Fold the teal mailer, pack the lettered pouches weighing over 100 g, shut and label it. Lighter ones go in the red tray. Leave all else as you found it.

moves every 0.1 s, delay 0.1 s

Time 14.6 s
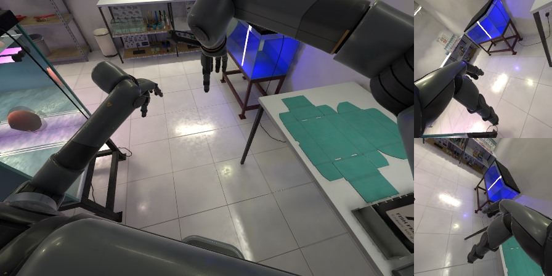C553 R502579369500600500523500597096t517487622i529606623m506607625r482607621e570531294 L442609374490599514468510406096t517513622i529394623m506393625r482393621e396601275

B494499563
B495499558
B495499554
B496499550
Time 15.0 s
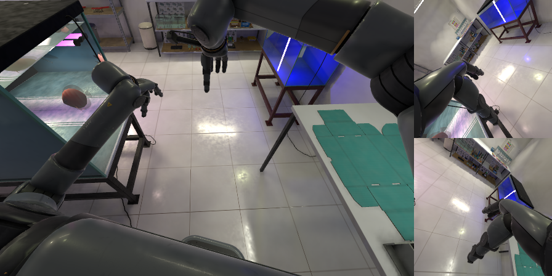C553 R502579369500600500523500597096t517487622i529606623m506607625r482607621e571531295 L442609374490599514468510406096t517513622i529394623m506393625r482393621e397601275

R501500500 L501500500 B496499544
B497499538
R502500500 B497499532
L502499500 B498499526
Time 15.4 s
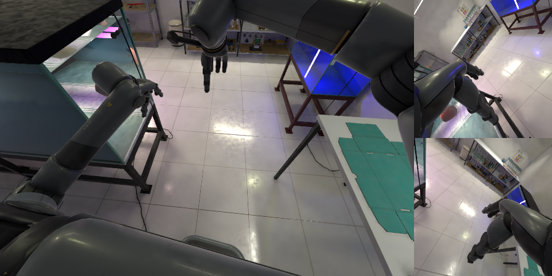C553 R502579369500600500523500597096t517487622i529606623m506607625r482607621e571531294 L442609374490599514468510406096t517513622i529394623m506393625r482393621e397601275

B498499520
B499499514
R501500500 L501500500 B500499508
hold
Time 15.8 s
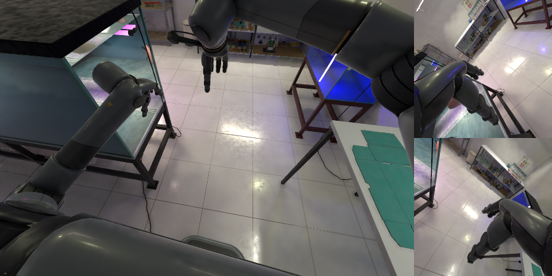C553 R502579369500600500523500597096t517487622i529606623m506607625r482607621e570531295 L443609374490599514468510406096t517513622i529394623m506393625r482393621e396601275

hold
hold
hold
B500500500
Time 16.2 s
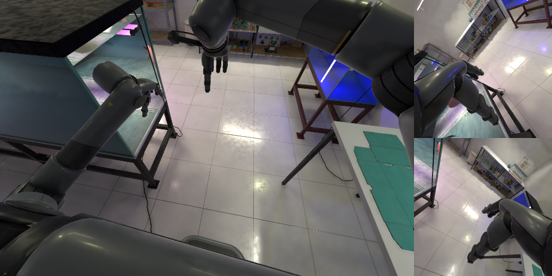C553 R502579369500600500523500597096t517487622i529606623m506607625r482607621e571531294 L443609374490599514468510406096t517513622i529394623m506393625r482393621e396601275

B503500499
B509500498
B516500496
B523500497
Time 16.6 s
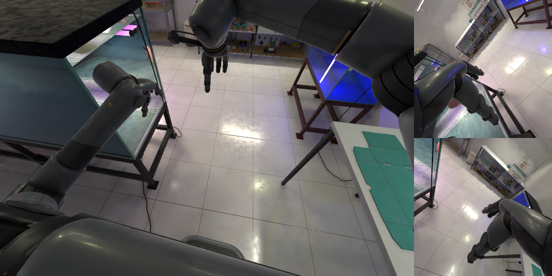C553 R502579369500600500523500597096t517487622i529606623m506607625r482607621e571531295 L443609374490598514468511406096t517513622i529394623m506393625r482393621e397601276

B530500497
B536500497
B542500494
B548500492
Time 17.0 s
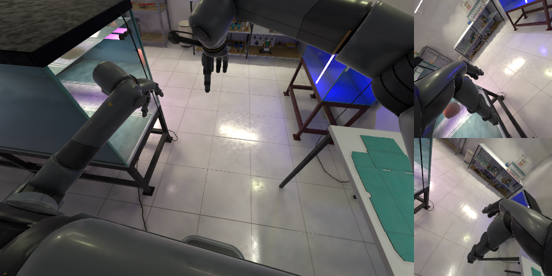C553 R502579369500600500523500597096t517487622i529606623m506607625r482607621e572531297 L443609374490599514468510406096t517513622i529394623m506393625r482393621e397601278

B553500490
B557500488
B561500486
B565500485
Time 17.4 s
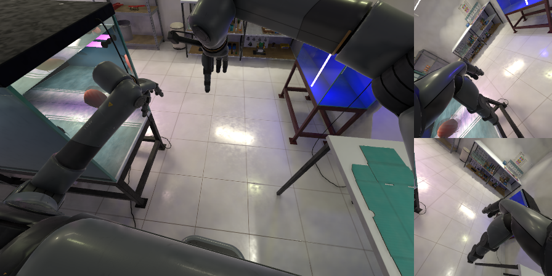C553 R502579369500600500523500597096t517487622i529606623m506607625r482607621e571531295 L443609374490599514468510406096t517513622i529394623m506393625r482393621e397601275

B567500483
B569500482
B571499481
B572499480
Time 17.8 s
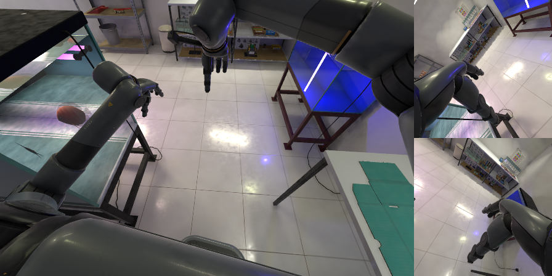C553 R502579369500600500523500597096t517487622i529606623m506607625r482607621e571531294 L443609374490599514468510406096t517513622i529394623m506393625r482393621e397601275

L501500500 B572499481
B571499483
B569499482
B567499482
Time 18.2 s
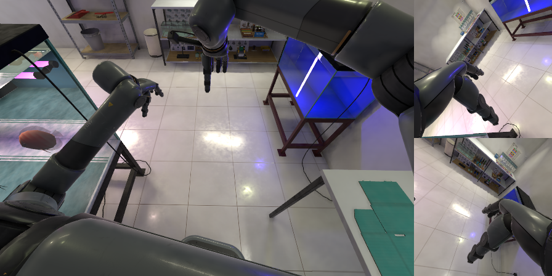C553 R502579369500600500523500597096t517487622i529606623m506607625r482607621e571531294 L443609374490599514468510406096t517513622i529394623m506393625r482393621e396601275

L500499499 B564499483
B561499484
B557500486
B553500487
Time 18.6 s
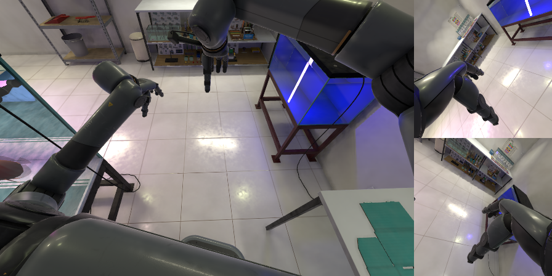C553 R502580369500600500523500597096t517487622i529606623m506607625r482607621e571531294 L443609374490599514468510406096t517513622i529394623m506393625r482393621e396601275

B547500487
B541500487
B535500491
B530500492
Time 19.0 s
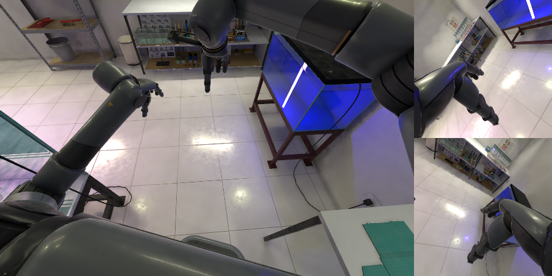C553 R502580369500600499523501597096t517487622i529606623m506607625r482607621e572531295 L443609374490599514468510406096t517513622i529394623m506393625r482393621e397601277

B523500493
B516500495
B508500498
B502500498
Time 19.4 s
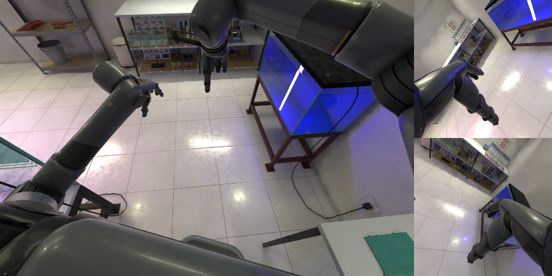C553 R502580369500600499523501597096t517487622i529606623m506607625r482607621e571531294 L443609374490599514468510406096t517513622i529394623m506393625r482393621e396601274

B499500493
B497500485
B496500475
L502500501 B495500466
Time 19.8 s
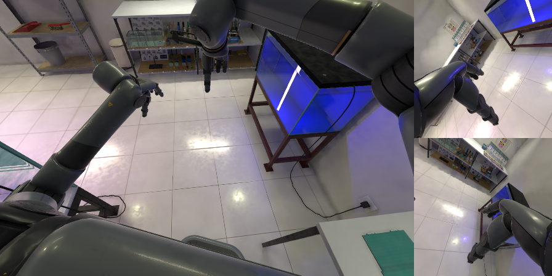C553 R502579369500600500523500597096t517487622i529606623m506607625r482607621e571531295 L443609374490599514468510406096t517513622i529394623m506393625r482393621e397601275

R503500500 B494500459
L502499499 B493500452
B492500446
L501500500 B491501439
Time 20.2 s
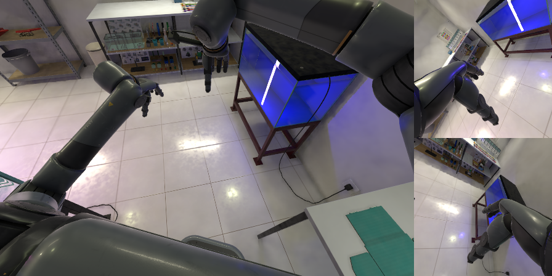C553 R503580369500600500523500597096t517487622i529606623m506607625r482607621e571531294 L443609374490599514468510406096t517513622i529394623m506393625r482393621e397601275

B490501434
R501500499 B489501429
B488501425
R501499499 B488501421
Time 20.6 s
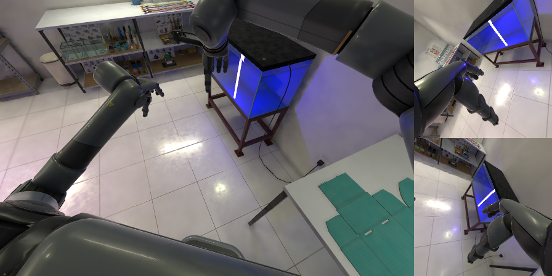C553 R503580369500600500523500597096t517487622i529606623m506607625r482607621e571531294 L443609374490599514468510406096t517513622i529394623m506393625r482393621e397601275

L501499499 B487501418
B487501417
B487501416
B488501416
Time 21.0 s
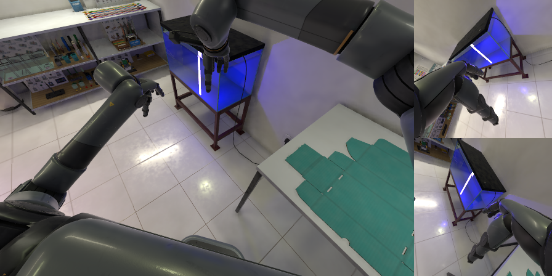C553 R503579369500600500523500597096t517487622i529606623m506607625r482607621e574531291 L443609374490599514468510406096t517513622i529394623m506393625r482393621e399601278

B488501416
B487501418
B487501421
B489501425
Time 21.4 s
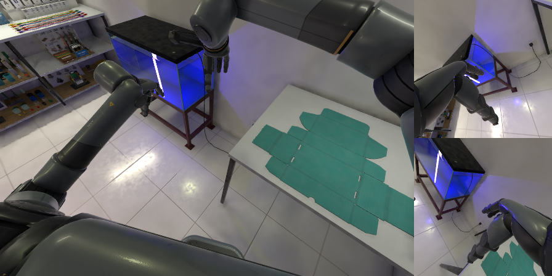C553 R503580369500600500523500597096t517487622i529606623m506607625r482607621e571531294 L443609374490599514468510406096t517513622i529394623m506393625r482393621e397601275

B490501430
B490501435
L499500500 B491501441
R499499499 B492501447
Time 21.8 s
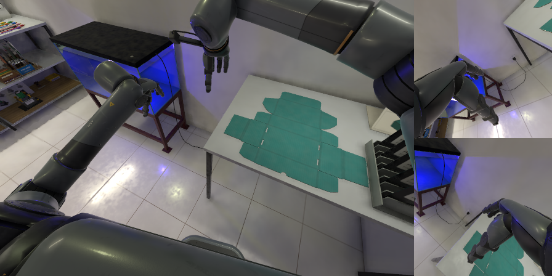C553 R503579369500600500523500597096t517487622i529606623m506607625r482607621e571531294 L443609374490599514468510406096t517513622i529394623m506393625r482393621e397601275

L499500499 B493501454
R498500500 B494501462
L499500500 B495500470
B496500478
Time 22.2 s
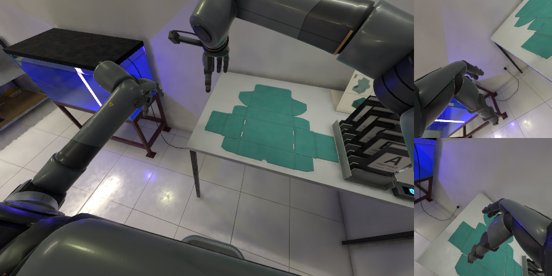C553 R503579369500600500523500597096t517487622i529606623m506607625r482607621e571531294 L443609374490599514468510406096t517513622i529394623m506393625r482393621e397601276

L498500500 B498500485
R499500500
hold
hold
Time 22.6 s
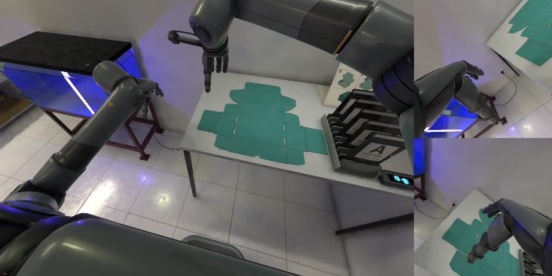C553 R502579369500600500523500597096t517487622i529606623m506607625r482607621e571531295 L443609374490599514468510406096t517513622i529394623m506393625r482393621e396601276

hold
hold
hold
hold
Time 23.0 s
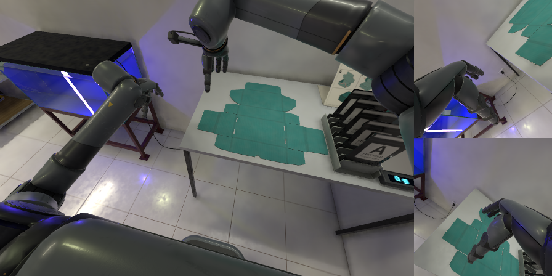C553 R502579369500600500523500597096t517487622i529606623m506607625r482607621e571531294 L443609374490599514468510406096t517513622i529394623m506393625r482393621e397601275

hold
hold
R497501500500500502500
R493502499500501506500
R487503499500502510500e502504500
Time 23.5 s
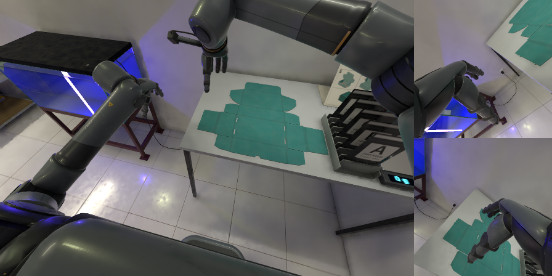C553 R501580369498600500523501597096t517487622i529606623m506607625r482607621e571532295 L443609374490599514468510406096t517513622i529394623m506393625r482393621e397601275

R482504499500503515500e503504500
R476503498499504520500e505507500
R471502498498505525500e505510501
R467500497497506529500e507512500
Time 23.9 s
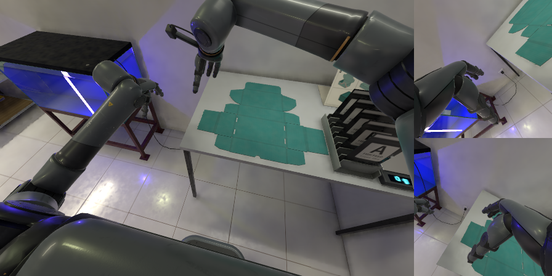C553 R493581368478598500527506596096t517487622i529606623m506607625r482607621e572534295 L443609374490599514468510406096t517513622i529394623m506393625r482393621e397601275

R465496496496508533500e508514500
R464490496493511538500e508515500
R464484495490512542500e508517500
R466477496487514546500e511519498
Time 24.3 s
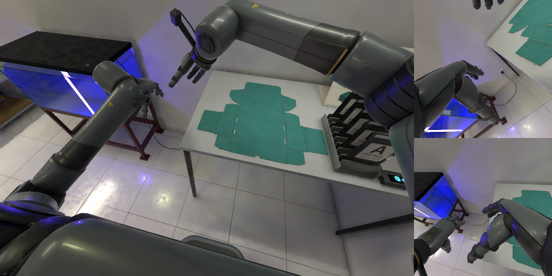C553 R477578367435576499530527591096t517487622i529606623m506607625r482607621e574539295 L443609374490599514468510406096t517513622i529394623m506393625r482393621e397601275

R472470499484516550500e511522498
R480464502480517553500e510521497
R491460507477517555500e510522497
R503457512474517557500e510525496
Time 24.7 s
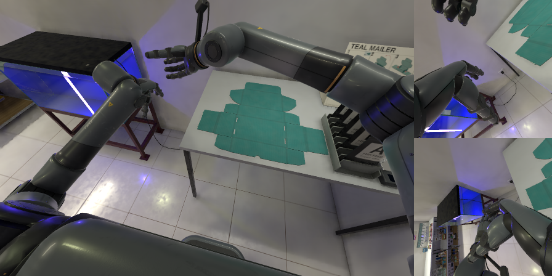C553 R462561367401506511512570571096t517487622i529606623m506607625r482607621e578547294 L443609374490599514468510406096t517513622i529394623m506393625r482393621e397601275

R517457516471517560500e512525494
R531462520469517562500e512525493
R543470525468516563500e509527493
R555478527469515564500e509527492
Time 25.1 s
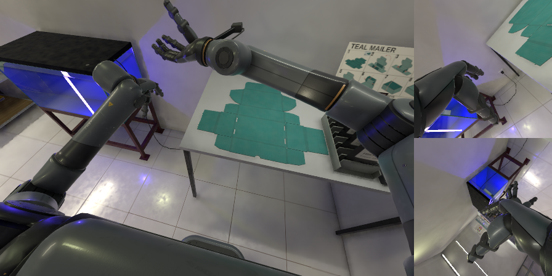C553 R472542376435440547455580539096t517487622i529606623m506607625r482607621e583557292 L443609374490599514468510406096t517513622i529394623m506393625r482393621e397601275

R566488528471515565500e509526491
R575499527473516566500e509527489
R582508524476517567500e507527489
R588518520479519566500e506527488
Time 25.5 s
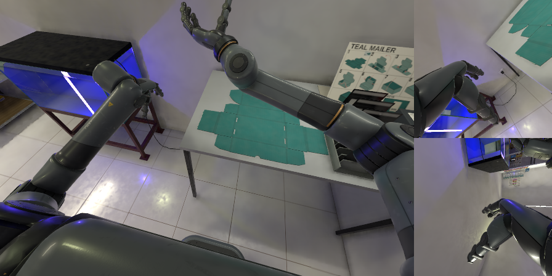C553 R504538389513443581408524531096t517487622i529606623m506607625r482607621e587568288 L443609374490599514468510406096t517513622i529394623m506393625r482393621e397601275

R594527515481523564500e505527487
R599538509481527561500e503528486
R598548501480530556500e501528486
R590555492478529549500
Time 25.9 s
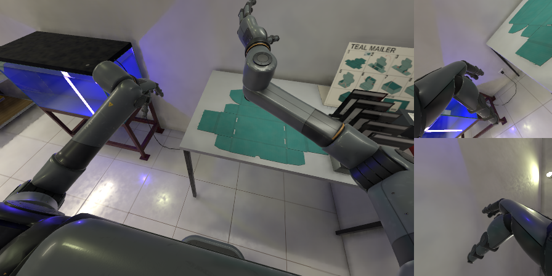C553 R547553395567508574435458564096t517487622i529606623m506607625r482607621e589579283 L443609374490599514468510406096t517513622i529394623m506393625r482393621e397601275

R577558484477526542500
R562558478476522536500
R549556473476518532500
R538552470477514528500
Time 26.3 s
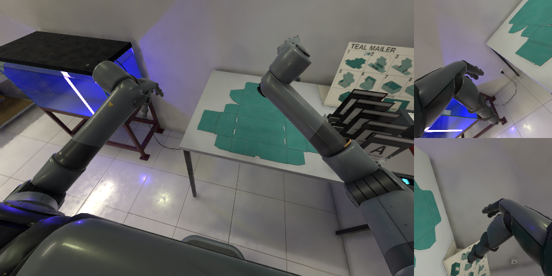C553 R578580386564569535490462592096t517487622i529606623m506607625r482607621e590589276 L443609374490599514468510406096t517513622i529394623m506393625r482393621e397601275

R528547469479511525500e496517488
R520540470482509522500
R513533473484506519500
R509526477487504516500
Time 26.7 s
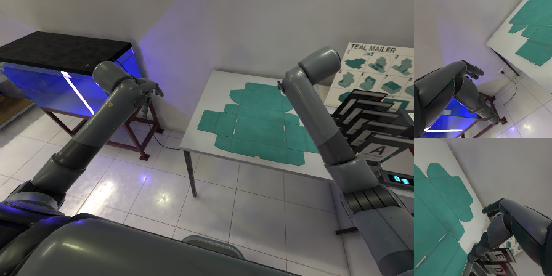C553 R588598374540591507511488599096t517487622i529606623m506607625r482607621e589597271 L443609374490599514468510406096t517513622i529394623m506393625r482393621e397601275

R506520481490503512500
R504513485492502509500
R502508490495501506500
R501503496498501503500
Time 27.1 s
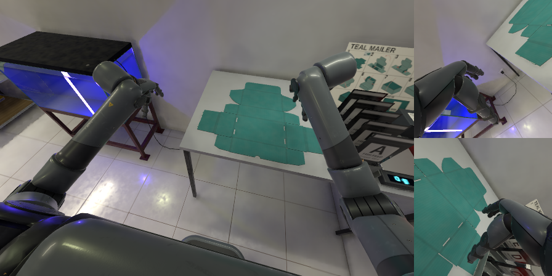C553 R590608364520597489516507598096t517487622i529606623m506607625r482607621e589600268 L443609374490599514468510406096t517513622i529394623m506393625r482393621e397601275

R500501499
hold
hold
hold
hold
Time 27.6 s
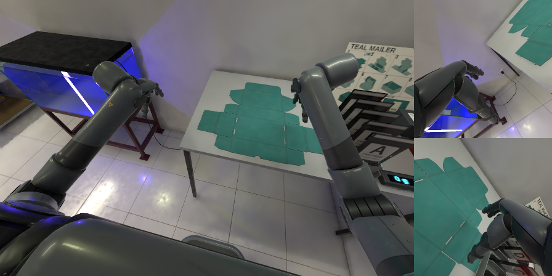C553 R590608363519598488517509598096t517487622i529606623m506607625r482607621e589600267 L443609374490599514468510406096t517513622i529394623m506393625r482393621e397601275

hold
R500499499
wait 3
R519503503 L520500507499500501500
R538506506 L541500514
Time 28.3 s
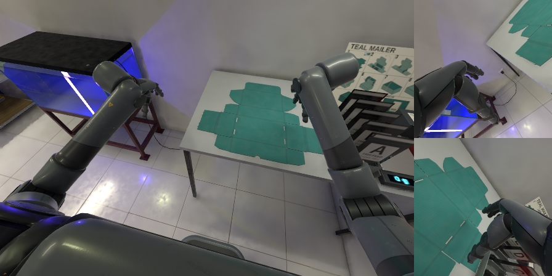C553 R590608363519598488517509598096t517487622i529606623m506607625r482607621e589600267 L443609374490599514468510406096t517513622i529394623m506393625r482393621e397601275

R547511508 L551500518498500502500
R546515507 L552501517498501502500
R540519506 L549502516498501502500
R534522505 L548503515
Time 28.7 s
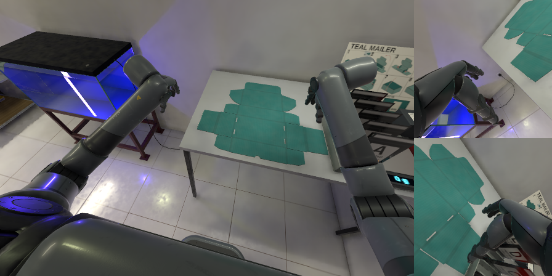C553 R607613366519597488517509598096t517487622i529606623m506607625r482607621e593598266 L462610380488599511468507406096t517513622i529394623m506393625r482393621e407601289

R524528503 L548503516499500502500
R515532502 L549505516498500502500
R506538501 L549507516498501502500
R501540499 L547509516498501502500
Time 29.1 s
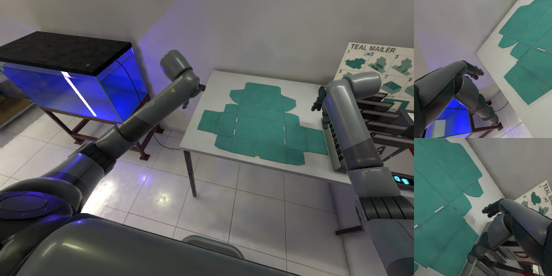C553 R619624367519597488517509598096t517487622i529606623m506607625r482607621e594598265 L483612387485599508468502405096t517513622i529394623m506393625r482393621e423598302

R499527499 L542510515497501502500
L538512513497501502500
L531514510498501502500
L524516508498500502500
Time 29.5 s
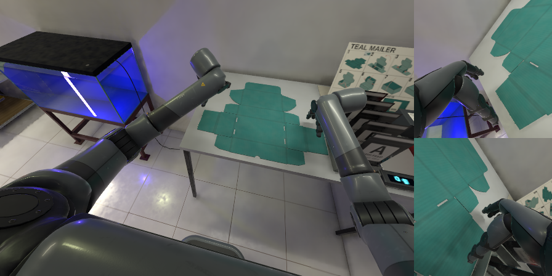C553 R619636367519597488517509598096t517487622i529606623m506607625r482607621e593601263 L499616393482598503467497406096t517513622i529394623m506393625r482393621e440594310

L515518506498500502500
L509522503498501502500
L503533501
L501540500500500500500
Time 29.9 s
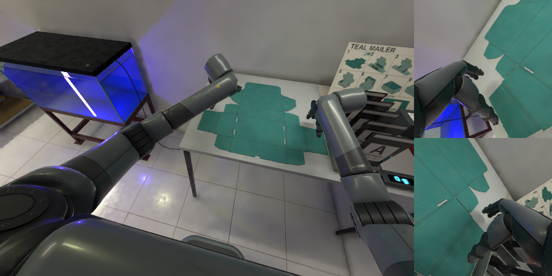C553 R619635367519597488517509598096t517487622i529606623m506607625r482607621e593601263 L508623396478598500467492406096t517513622i529394623m506393625r482393621e448592312

L499528499
L500509500
hold
hold
